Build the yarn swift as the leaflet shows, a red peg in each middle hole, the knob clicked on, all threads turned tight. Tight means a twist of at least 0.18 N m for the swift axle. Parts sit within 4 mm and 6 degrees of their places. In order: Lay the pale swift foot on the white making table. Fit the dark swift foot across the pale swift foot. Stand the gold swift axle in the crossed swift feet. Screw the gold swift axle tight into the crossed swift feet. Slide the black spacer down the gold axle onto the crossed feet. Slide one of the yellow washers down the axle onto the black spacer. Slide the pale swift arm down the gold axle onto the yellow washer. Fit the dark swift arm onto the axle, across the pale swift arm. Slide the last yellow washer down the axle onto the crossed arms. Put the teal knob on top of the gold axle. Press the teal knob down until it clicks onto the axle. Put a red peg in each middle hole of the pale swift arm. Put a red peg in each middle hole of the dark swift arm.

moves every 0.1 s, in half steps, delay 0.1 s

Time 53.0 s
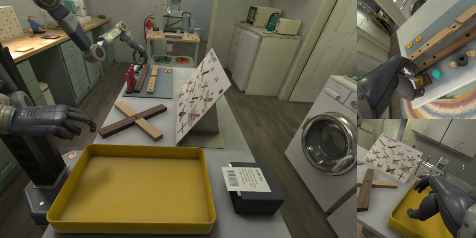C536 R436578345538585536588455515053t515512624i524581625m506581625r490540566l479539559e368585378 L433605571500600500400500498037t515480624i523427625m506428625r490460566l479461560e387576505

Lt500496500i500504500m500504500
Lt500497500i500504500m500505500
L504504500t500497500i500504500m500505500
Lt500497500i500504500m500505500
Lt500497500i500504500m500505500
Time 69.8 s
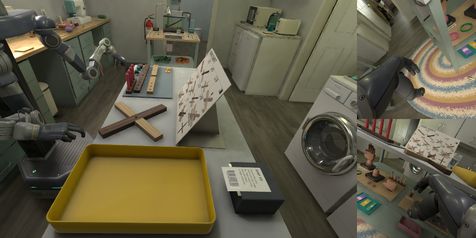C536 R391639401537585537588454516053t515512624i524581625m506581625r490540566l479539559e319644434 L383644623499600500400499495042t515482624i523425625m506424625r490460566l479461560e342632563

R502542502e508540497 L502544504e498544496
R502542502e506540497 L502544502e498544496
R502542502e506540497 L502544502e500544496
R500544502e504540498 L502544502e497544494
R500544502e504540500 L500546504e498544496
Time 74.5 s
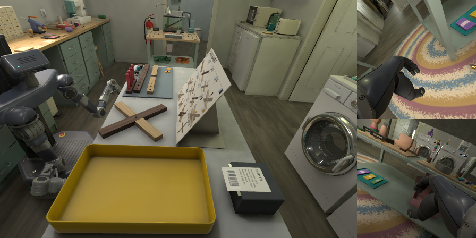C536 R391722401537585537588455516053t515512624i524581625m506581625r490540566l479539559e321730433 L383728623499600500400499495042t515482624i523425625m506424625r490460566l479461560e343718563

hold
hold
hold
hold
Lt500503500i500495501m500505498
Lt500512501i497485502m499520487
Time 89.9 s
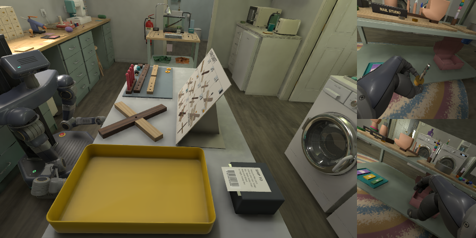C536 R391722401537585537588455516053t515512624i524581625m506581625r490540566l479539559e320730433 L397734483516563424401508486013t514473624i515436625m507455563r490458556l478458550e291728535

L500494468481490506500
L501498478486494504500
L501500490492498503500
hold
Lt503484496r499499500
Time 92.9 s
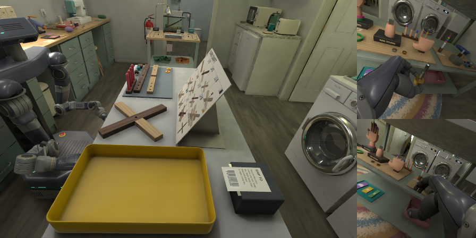C536 R391680401537585537588455516053t515512624i524581625m506581625r490540566l479539559e321690433 L397689476518553417402501480012t515473624i515436625m507455563r490457556l478458550e291688535

R502460502e504458498 L500462504e496458500
R500460502e506458497 L500462502e494458501
R500462502e504458500 L500462502e496458500
R502462502e502458498 L502464502e494458501
R502460502e504458498 L502462502e496458500
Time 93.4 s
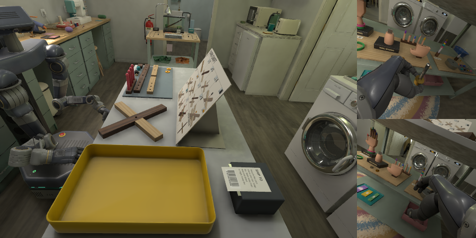C536 R391669401537585537588455516053t515512624i524581625m506581625r490540566l479539559e321678433 L397678476518553417402501480012t515473624i515436625m507455563r490457556l478458550e291676535

R502460502e506458497 L500462504e496458500
R502462502e504458498 L500462504e494458501
R502460502e504458498 L500462502e496458500
R500462502e504458498 L502462502e496458500
R500464502e504458500 L502464504e494458501
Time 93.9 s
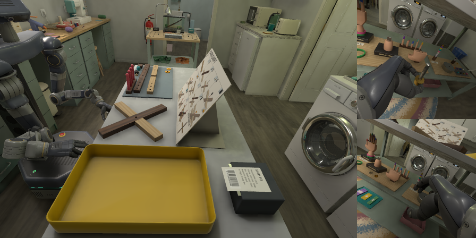C536 R391658401537585537588455516053t515512624i524581625m506581625r490540566l479539559e321667433 L397667476518553417402501480012t515473624i515436625m507455563r490457556l478458550e292665535

R502462502e504458500 L500464504e494456501
R502460502e506458497 L500462502e494456501
R502460502e506458497 L500460504e494458501
R502460502e506458497 L502462504e496458500
R502462504e504458498 L502464504e494456499
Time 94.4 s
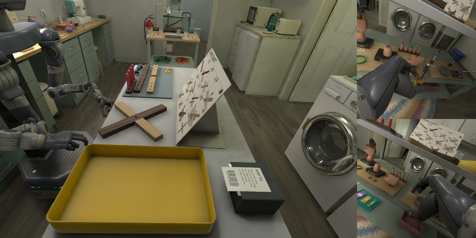C536 R391646400537585537588455516053t515512624i524581625m506581625r490540566l479539559e321656433 L397655476518553417402501480012t515473624i515436625m507455563r490457556l478458550e292654535

R500460504e504458498 L502462504e494456499
R500460502e506458497 L500460502e494456501
R502460502e506458497 L500462502e494456501
R502462502e506458497 L500462504e494456501
R502462502e504458498 L502462504e494458501
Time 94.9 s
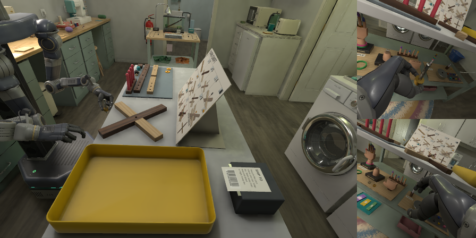C536 R391635400537585537588454516053t515512624i524581625m506581625r490540566l479539559e321644433 L397644476518553417402501480012t515473624i515436625m507455563r490457556l478458550e291642535

R502460502e506458497 L502462502e494458501
R502462502e506458497 L502464504e494456501
R502466504e502458500 L500466504e492456501
R500472504e496458500 L500472504e490456499
R502478502e500468500 L500480504e490464499
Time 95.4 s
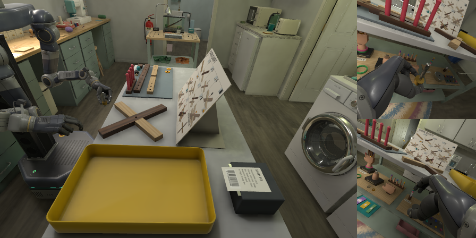C536 R391625401537585537588455516053t515512624i524581625m506581625r490540566l479539559e320633433 L397633476518553417402502480012t515473624i515436625m507455563r490457556l478458550e291631535

R502486502e506480497 L502488504t501485496e492478499
R502492504e508490497 L502494504e494490501
hold
R502500502
hold
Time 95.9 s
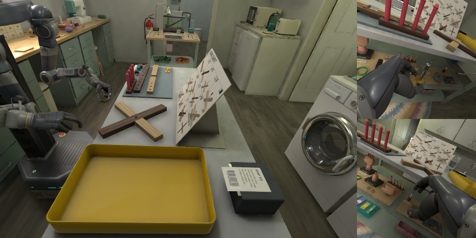C536 R391622401537585537588455516053t515512624i524581625m506581625r490540566l479539559e320630434 L397631476518553417402501480012t515473624i515436625m507455563r490457556l478458550e291628535

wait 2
R502498504 L502498504
R502490504e506488497 L502490504e494486501
R502478502e506474497 L500480504e492472499
R502466502e506462497 L500468502e492460499
R500458502e510458497 L500460502e494458501
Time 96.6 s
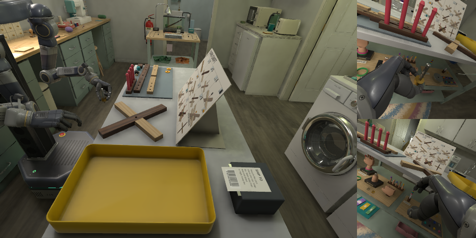C536 R391619400537585537588454516053t515512624i524581625m506581625r490540566l479539559e320625433 L397627476518553417402502480012t515473624i515436625m507455563r490457556l478458550e291623535

R502448504e515456494 L502450504e498458502
R502452504e511458495 L502454504e496458500
R502460502e507458495 L502462504e494456501
R502460502e508458497 L500462504e492456501
R502458504e508458497 L500460504e494456501
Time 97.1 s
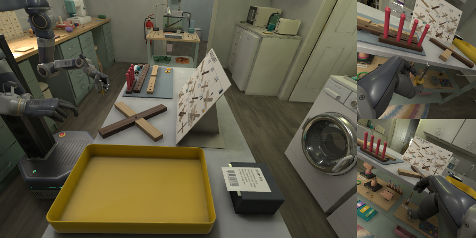C536 R391606400537585537588455516053t515512624i524581625m506581625r490540566l479539559e321614433 L397614476518553417402501480012t515473624i515436625m507455563r490457556l478458550e292612535

R502462504e506458497 L502464504e492456501
R502464502e504458498 L502464504e492456501
R502462502e506458497 L502462504e492456499
R502458504e508458497 L500460504e494456499
R502460504e508458497 L500462504e492456501
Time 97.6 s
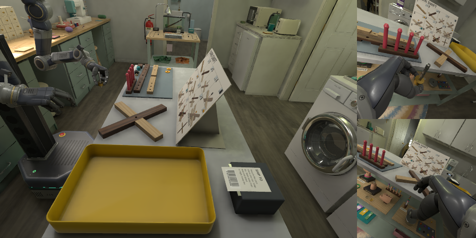C536 R391594400537585537588455516053t515512624i524581625m506581625r490540566l479539559e321602433 L397603476518553417402502480012t515473624i515436625m507455563r490457556l478458550e292600535

R502462502e508458497 L502462504e492456501
R502464502e506458497 L502464504e492456501
R502462504e506458497 L502462504e492456501
R502460504e506458497 L500464504e492456501
R502466504e504458498 L503468506e490456499
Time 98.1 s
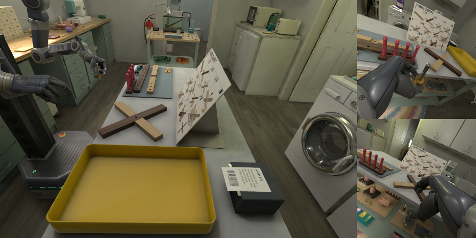C536 R391583401537585537588455516053t515512624i524581625m506581625r490540566l479539559e321591433 L397591476518553417402501480012t515473624i515436625m507455563r490457556l478458550e292589535

R502478502e500464500 L502480504e488460499
R502492502 L502492504
hold
R502502504
hold
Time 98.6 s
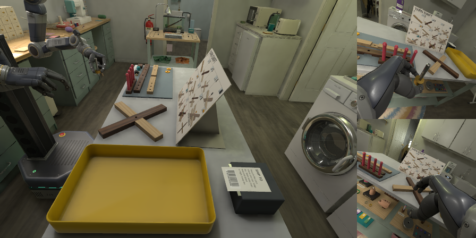C536 R391579400537585537588455516053t515512624i524581625m506581625r490540566l479539559e320586434 L397587476518553417402501480012t515473624i515436625m507455563r490457556l478458550e291584535

hold
hold
B503497500
B508490500
B516480500
B523471500
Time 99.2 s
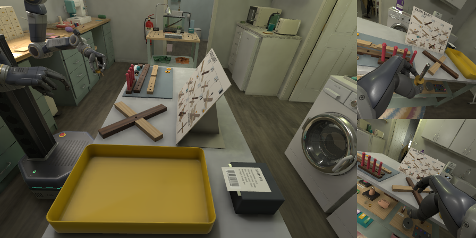C536 R392578399538585536587454516053t515512624i524581625m506581625r490540566l479539559e323586429 L399587474518552417402502480012t515473624i515436625m507455563r490457556l478458550e295584531

B530463500
B535457500
B539452500
B540450500
B541450501
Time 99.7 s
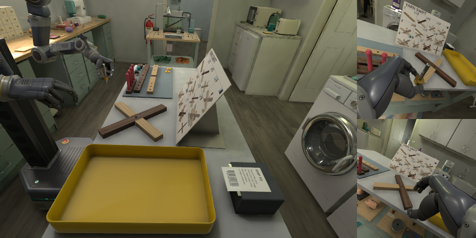C536 R411578376538585537588455516053t515512624i524581625m506581625r490540566l479539559e343586406 L418587451518553417402501480012t515473624i515436625m507455563r490457556l478458550e315584508

B541452502
B540455502
B535459500
B529465499
B521472499
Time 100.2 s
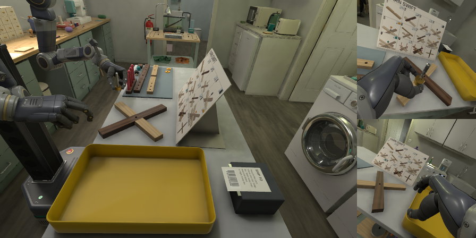C536 R434579352537585537588455516053t515512624i524581625m506581625r490540566l479539559e366586382 L440588428518553417402501480012t515473624i515436625m507455563r490457556l478458550e338585486

B514481499
Lt503485496 B506490499
hold
hold
hold
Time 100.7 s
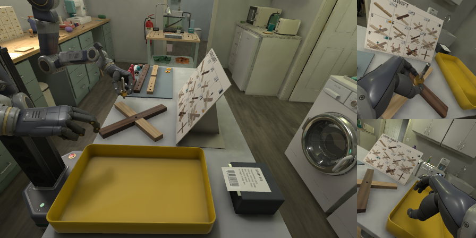C536 R438578345537585537588455516053t515512624i524581625m506581625r490540566l479539559e369586377 L445587421518553417402501480012t516473624i515436625m507455563r490457556l478458550e342585480

hold
hold
hold
hold
hold
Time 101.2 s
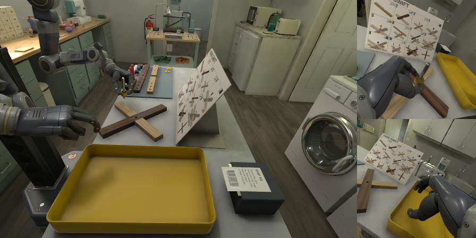C536 R438578345537585537588455516053t515512624i524581625m506581625r490540566l479539559e370586377 L445587421518553417402501480012t516473624i515436625m507455563r490457556l478458550e342585481

R502510518498498498500t500505500i500495500m500495500 L504502504
R500518534494496497500t500512500i500488500m500488500 L504502502
R498528553491496495500t500512500i500488500m500488500
R496536571489494493500t500511500i500488500m500488500 L504504500
R494542585487492493500t500510500i500490500m500490500 L511510493
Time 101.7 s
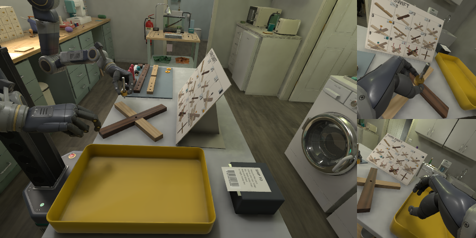C536 R437583354539586533586453521031t515523624i524569625m506569625r490540566l479539559e354586381 L445587421518553417402501480012t516473624i515436625m507455563r490457556l478458550e342585481

R495544593487492491500t500509500i500495500m500495500 L522516485502500498500
R495548595487492491500t500503500i500496500m500496500 L539526473505500495500
R495550591485492492500i500499500m501500500 L548538466505500495500
R496552583487492491500t500507497i499494498m500495498r500500499 L548548464506500497500
R496552571489494493500t500502500i500499500m500499500r500501500 L543552469504500498500t501484495
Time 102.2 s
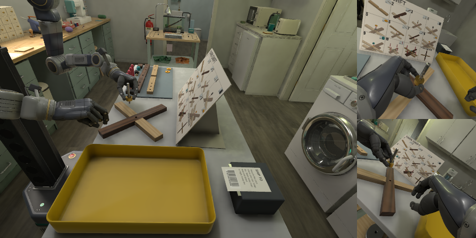C536 R435595378542587525580451535014t515531624i524561625m506561625r490540566l479539559e327578382 L454593415519555419402505480012t516473624i515436625m507455563r490457556l478458550e354586484

R497546545493496495500t501508498i499496499m500496499r500500499l500500499 L526548481502500498500
R501538522t502516494i499492497m500492496r500500497l500500497 L511538493
R501522510t500497501i500502500m500501500r500500501l500500501 L504522498
Rt499492503m500504502
Ri501505502r500500502l500500502 L502506500
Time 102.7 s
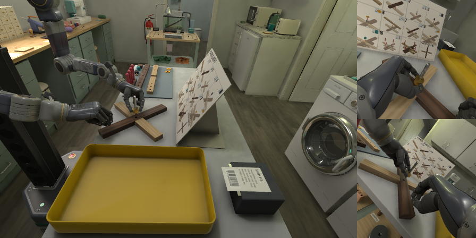C536 R435603387545586523578450538002t516540622i523557624m506557623r490540565l479539559e323576382 L458602412520556420402506480012t515473624i515436625m507455563r490457556l478458550e357586485

Rm500502501
R504504500498500500500
R504508500 L502512498
R504512502 L502522496
R504514502 L502524496
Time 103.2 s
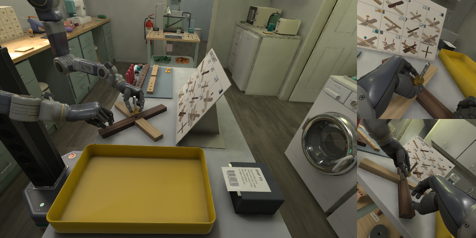C536 R435604387545587522578450539011t515534624i524560626m506560625r490540566l479539560e323576381 L458603412520556420402506480012t515473624i515436625m507455563r490457556l478458550e357586485

R504514500 L502520500
R504514500
R504514500
L504504500
Rt499497501 Lt501485496
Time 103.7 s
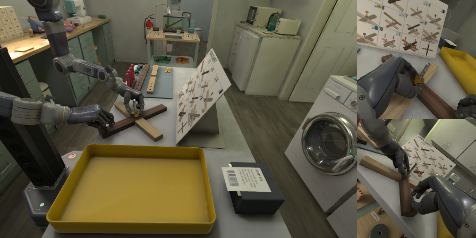C536 R435606386545587522577450539008t515537624i524560626m506560625r490540566l479539560e323576381 L458606411520556420402506480012t515473624i515436625m507455563r490457556l478458550e357586485

Rt499495501
hold
Rt499494501
Rt499494501
Rt499493502 L504504498
Rt499493502
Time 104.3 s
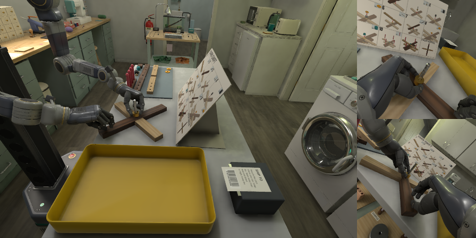C536 R435606387545587522577450539009t515536623i524560626m506560625r490540566l479539560e323576381 L458606411520556420402506480012t515473624i515436625m507455563r490457556l478458550e357586485

Rt499492502
R504510500
Rt499491502
hold
L504508498
Rt498490502 L504512498
L504512498
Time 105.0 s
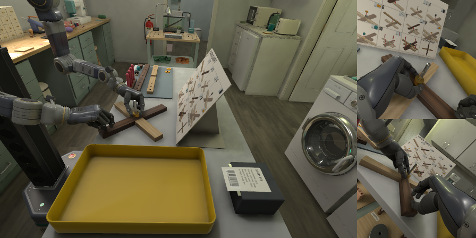C536 R435606387545586522577450539010t515535624i524560626m506560625r490540566l479539560e323576381 L458607411520556420402506480012t515473624i515436625m507455563r490457556l478458550e358586485

Rt498489502 L502514500
L504512500
L502510500
Rt498488502
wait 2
Rt498488502 Lt500492498i501508498
Rt498487502 L504508498t499500500i500501500
Lt500502500i500499500
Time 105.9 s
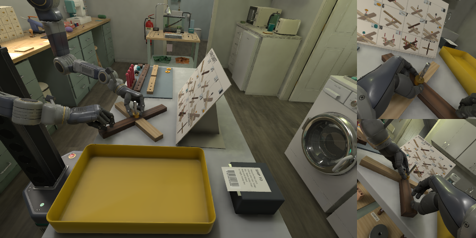C536 R435606387545586522577450539010t515535624i524560626m506560625r490540566l479539560e323576381 L458608411520556419402507480013t515474624i515436626m507455563r490457556l478458550e358586485

Lt500502500i500497500
L502506498t500503500i500496500
Rt498487503 L502504500t500508500i500491500m500501503r500501502l500501501
L500494504t499511500i500491500m500501507r500502504l501502505
L499482510m500502507r500501503l500501504
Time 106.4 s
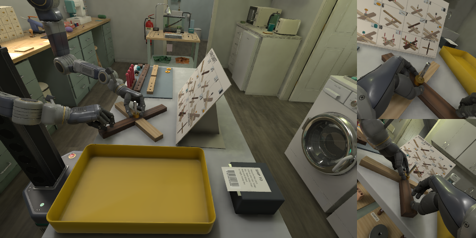C536 R435606387545586522577449539011t515534624i524560626m506560625r490540566l479539560e323576381 L458608411520556420402506480023t516480624i515428626m507456565r490458557l478459551e357586485

Rt498486502 L498466518t500501500m499500506r500501506l501502504
L497456525m499500504l501501504
L497450527m500500503r500501505l501501504
L497452525m500500502r500500502
L498462520t500499500r500500502
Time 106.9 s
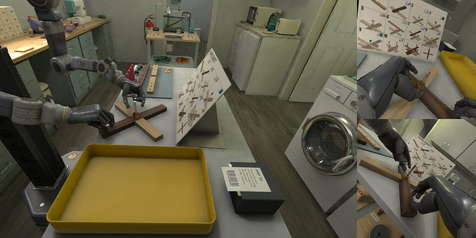C536 R435606387545586522577449539011t515534625i524560626m506560625r490540566l479539560e323576381 L456596417520556420402506480028t515484624i515424626m506457573r490460565l479461558e354586484

L500476514
Rt498485501 L501490506l500500501
L502500500
hold
hold
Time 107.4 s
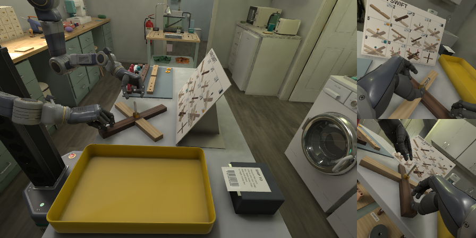C536 R435606387545586522577449539012t515533624i524560626m506560625r490540566l479539560e323576381 L456590420520556420402506480027t515483624i515424626m506457574r490460566l479461560e353586483

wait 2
Lt500501500i500498500m500500501
Lt500507501i501491501m499499512
Rt499487503 Lt500517501i504482501m499489532
Lt500524499i505477499m498460546
Lt500522498i504482498m501441536
Li505489498m501455516
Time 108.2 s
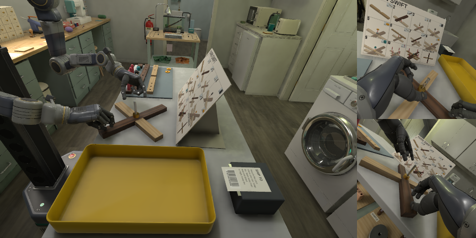C536 R435606387545586522577449539012t515533624i524560626m506560625r490540566l479539560e323576381 L456590420520556420402506480071t515503625i519401626m505432618r490460566l479461560e353586483

Lm502474502
hold
hold
hold
Lm500499500
Rt498487502
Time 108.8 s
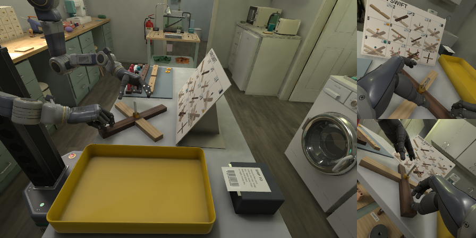C536 R435606387545586522577450539012t515533625i524560626m506560625r490540566l479539560e323576381 L456590420520556420402506480096t515512623i523394624m507394625r490460566l479461560e353586483

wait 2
Rt499488502
hold
Lt500493501i500505501m500502500
L504504496502498504500t500485501i500514501m500511500
L503502494507496505500t500485501i500514501m500512500
L505500491511490509500t500487500i500512500m500512500
L505498489516486512500t500487500i500511500m500512500
Rt498489501 L505498487520482516500t500486500i500511500m500512500
L506496485522478518500t500493500i500511500m500512500
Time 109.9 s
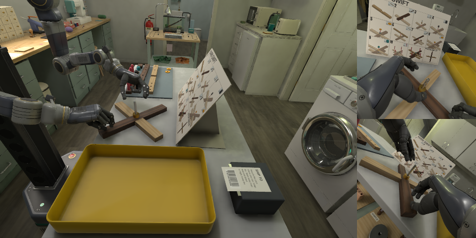C536 R435606387545586522577450539012t515533624i524560626m506560625r490540566l479539560e323576381 L456590419522565427404501472060t515489624i523416626m507412625r490460566l479461560e361586485

L506496485522478518500t500496500i500505500m500510500
L506496485522478518500t500498500i500504500m500505500
Rt499489502 L506498485522478518500t500501500i500501500m500501500
L506496485522478519500t500495499i500504499m500502499r500500499l500499499
L506496485522478519500t499500500i500501500m500501500r500501500l500499500
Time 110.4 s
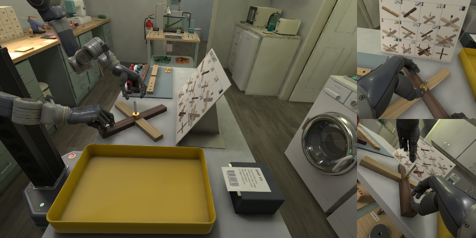C536 R435606387545586522577450539012t515533624i524560626m506560625r490540566l479539560e323576381 L457588416523582448413494452045t515484624i523424626m506423625r490460566l479461560e383582483

Rt499490502 L506496485522478518500t500494499i500503499m500504499r500500499l501500499
L506498485524478517500t500500501i500499500m500501500r500500501l501500500e566466458
L506498485524480519500
Rt499490503 L508496485522480519500
L508496485522478518500t500501500
